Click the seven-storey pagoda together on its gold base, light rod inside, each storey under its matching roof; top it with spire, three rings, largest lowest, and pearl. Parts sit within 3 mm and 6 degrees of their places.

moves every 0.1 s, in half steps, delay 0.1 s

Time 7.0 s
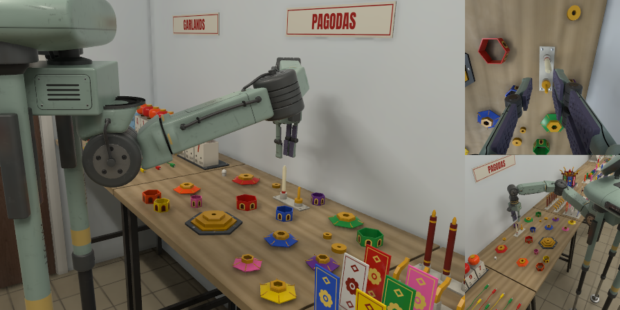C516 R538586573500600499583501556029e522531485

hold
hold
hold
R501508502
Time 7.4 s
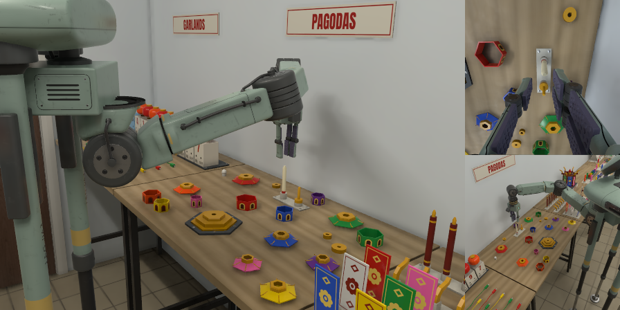C516 R538586574500600499583500556029e522531485

R502520504503500501500
R503536505
R502546504
R499548503
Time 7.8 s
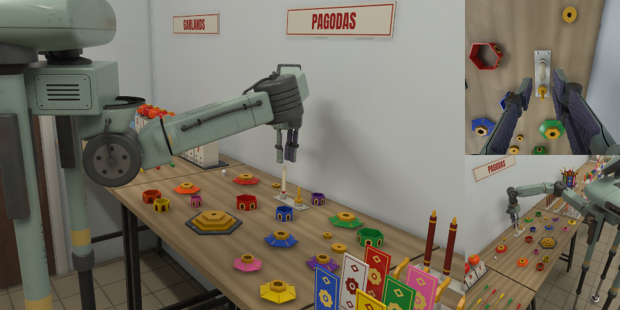C516 R538592575500600500583500556029e522533485

R501540502
R502532499
R500520500
R500508500
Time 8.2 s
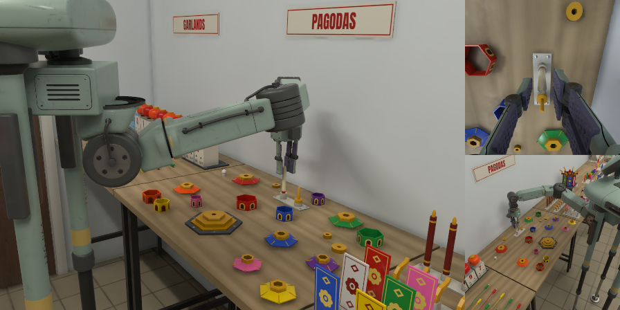C516 R538600575500600501583500556029e523538485

hold
hold
R500500500500500500471
hold
hold
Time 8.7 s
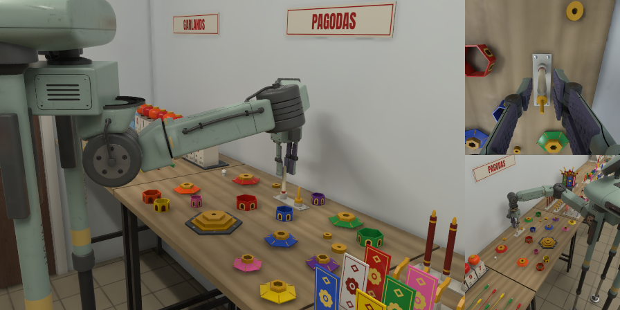C516 R538600575500600501583500556027e523538485

hold
hold
hold
hold
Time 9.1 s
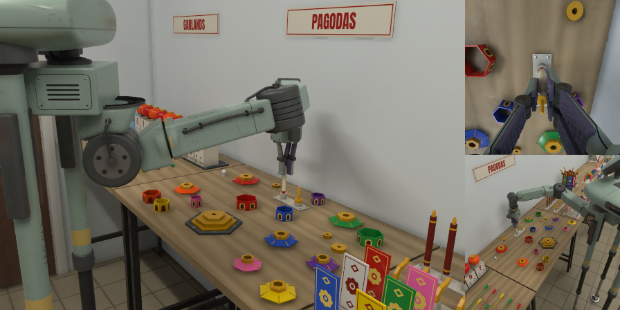C516 R538600575500600501583500556010e523538485

hold
hold
hold
hold
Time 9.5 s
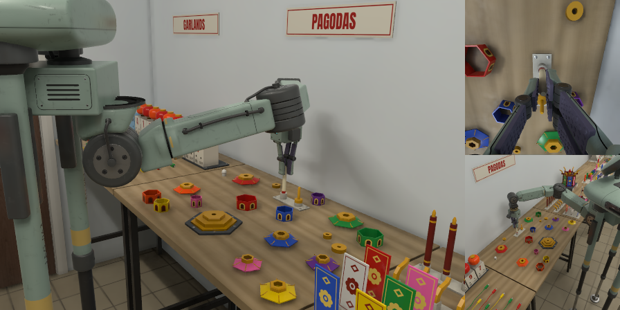C516 R538600575500600501583500556009e523538485

hold
R500486500
R500470500
R497448499
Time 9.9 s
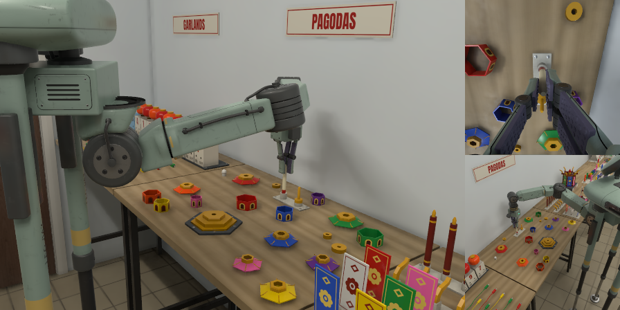C516 R539597575500600501583500556009e523537485

R493434495
R472450476
R450472458
R432492440
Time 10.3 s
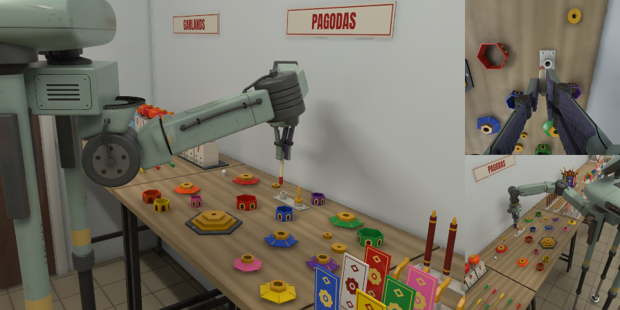C516 R534587571500600501583499556009e522532483

R421502432498500501500
R415510429
R415510429e505502435
R415510429e508518440
